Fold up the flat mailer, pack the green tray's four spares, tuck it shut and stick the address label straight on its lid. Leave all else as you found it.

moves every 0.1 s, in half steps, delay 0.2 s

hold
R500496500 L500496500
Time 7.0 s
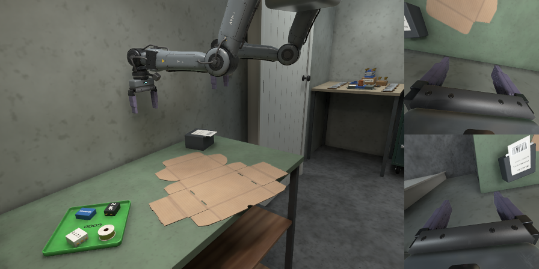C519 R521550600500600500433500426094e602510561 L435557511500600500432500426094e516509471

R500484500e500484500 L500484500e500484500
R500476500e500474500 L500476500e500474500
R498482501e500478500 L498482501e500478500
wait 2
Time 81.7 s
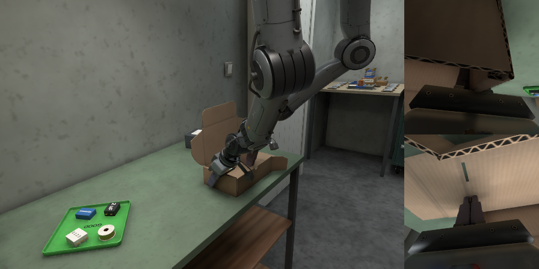C519 R543617490481597517431500427006e622508463 L502615452459584537432500427014e536509368

R511426493502500501500
R516414492505500503500
R523418484503500503495
R542444464500500500500
R560474447497500495500
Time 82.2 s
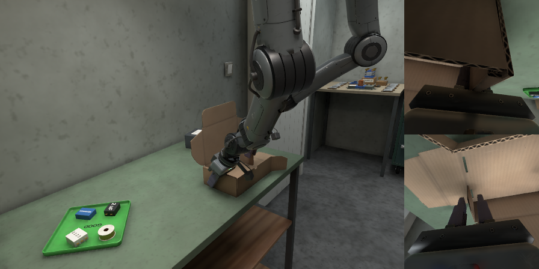C519 R544604489479596520432500427026e632506462 L502615452460584537432500427014e536509367

R569494434
R569504434497500495495
R569510434497500497500
R563518440500500500495e536478495
R549544458
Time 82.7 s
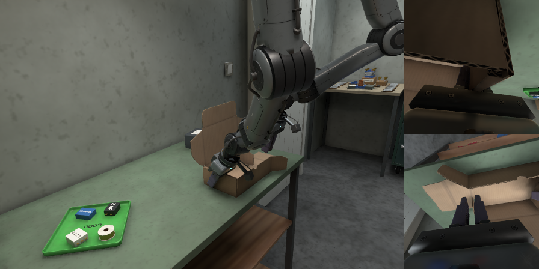C519 R559596474482597517432500427016e647499458 L502615452461584537432500427014e536509367

R530568482502500501497
R515572496503500503500
R510562508503500503497
R514544521
R517528533
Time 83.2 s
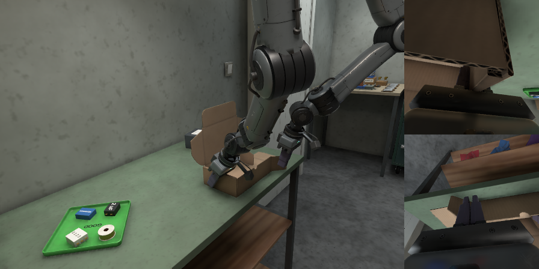C519 R570609465480596519432501427007e649498456 L502615452461584537432500427014e536509367

R516514543
R505504548
R495500551
R484498548
R475500540
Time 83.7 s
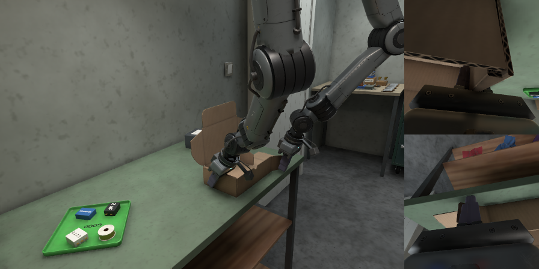C519 R572616475480596520432500427000e647499459 L502615452461584537432500427014e536509367

R468500533
R459500523
R452500515
R446498500494500493500
R445500488488500487500e446520506
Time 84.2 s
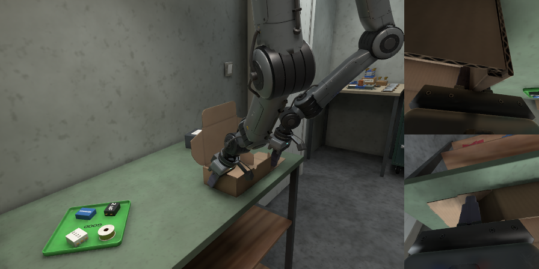C519 R565616485480596519432500427000e641502463 L502615452461584537432500427014e536509367

R451500480486500485500
R464500474486500485500
R472500466486500485500
R477500459486500485500
R487500452488500487500
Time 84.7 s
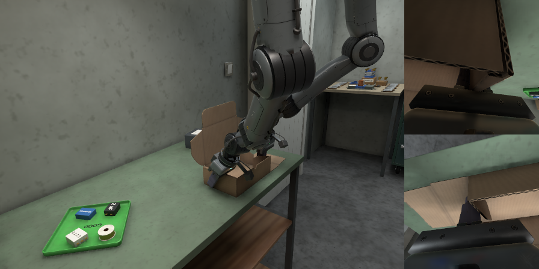C519 R551616483490599510432500427000e627507463 L502615452461584537432500427014e536509367

R495500450492500492500
R505502457495500495500
R511502470
R510502483
R506500490
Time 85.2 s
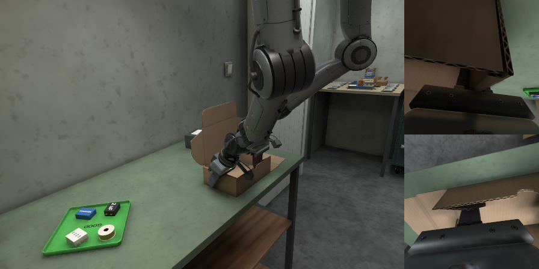C519 R547616471499600500432500427000e621509458 L502615452461584537432500427014e536509367

hold
R505502495
L498520492501500504505
R501496498
R492474510503500503500
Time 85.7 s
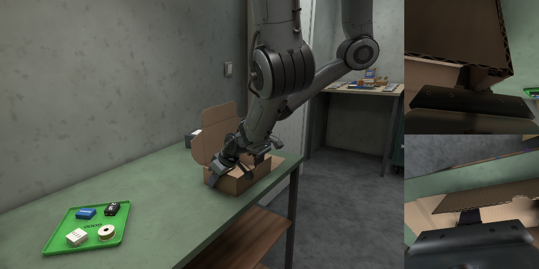C519 R548616469500600500432500427000e622509457 L502615452461584537432500427014e536509367

R482448527506500507500
R480432541508500508500
R479426545509500510500
R503438557502500501500
R529456569494500491500
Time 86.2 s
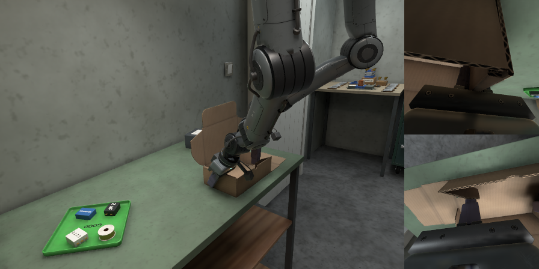C519 R545606474495600504432500427000e626508459 L502615452461584537432500427014e536509367

R545480577491500490500
R552496579
R558504580497500497500
R560508577497500497500
R563510572e503498518
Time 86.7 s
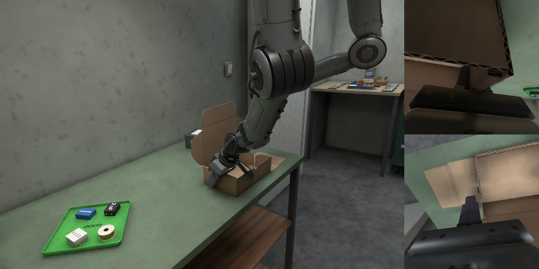C519 R552596493498600502432500427000e627507455 L502615452461584537432500427014e536509367

R566512569e511496524
R569518566e511496524
R561524556
R538538535
R516548514
